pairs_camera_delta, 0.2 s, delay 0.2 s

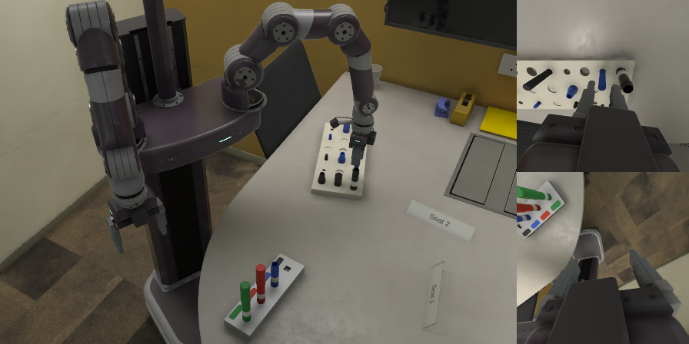R -269 149 1157, 1 76 65, -84 36 -40, 94. L 328 -44 1675, 1 75 66, -40 61 -69, 30. Base. Camera 1184, -1 -76 -65

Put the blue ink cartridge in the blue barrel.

R: position x=+0 y=+0 z=+0 | L: position x=+0 y=+7 z=+5 rotation rx=+0.0 ry=+0.0 rz=-0.1 | base forward=+0 left=+0 turn_left=+0.0
